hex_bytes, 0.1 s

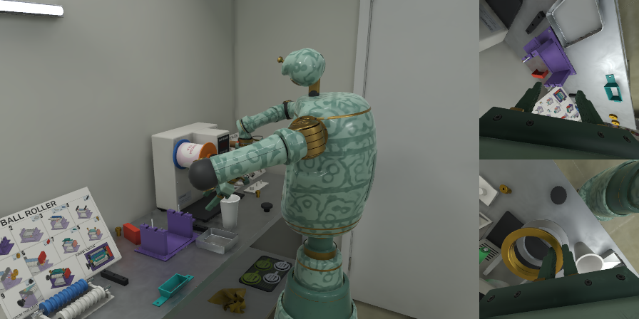R 22 537 1655, -2 100 0, 50 1 -87, 14. L -120 533 1286, -62 77 17, 20 36 -91, 66. Base. Camera 1520, 0 28 96, 100 1 0

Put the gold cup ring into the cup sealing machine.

7DD80184C800800800FFF800800800800800800666800800800
